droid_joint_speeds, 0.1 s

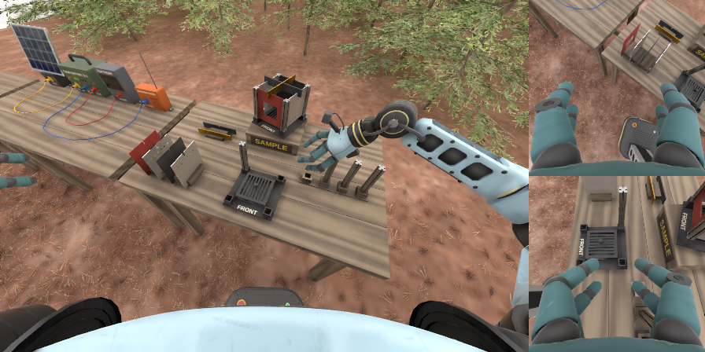R joints 61 62 -59 114 -84 61 -115, 487 -126 215, 24 62 -75, 94 -35 0, 46, tips 18 -31 131, 19 31 131, -19 30 131, -19 -31 131. L joints 105 130 -54 140 -75 94 -59, 271 441 382, 58 14 -80, 31 -95 6, 112, tips 19 66 131, 19 -66 131, -19 -66 131, -19 66 131. Torso joints 704. Base. Camera 125 1 596, 60 0 -80, 1 -100 0

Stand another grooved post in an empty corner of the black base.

[-0.06, 0.17, 0.15, -0.54, 0.41, 0.29, -0.74, 0.58, 0.000, 0.000, 0.000, 0.000, 0.000, 0.000, 0.000, 0.000, 0.000, 0.000, 0.000, 0.000, 0.00, 0.00, 0.00, 0.00, 0.00, 0.00, 0.00, 0.00, 0.000, 0.000, 0.000, 0.000, 0.000, 0.000, 0.000, 0.000, 0.000, 0.000, 0.000, 0.000, 0.000, 0.000, 0.000, 0.00]
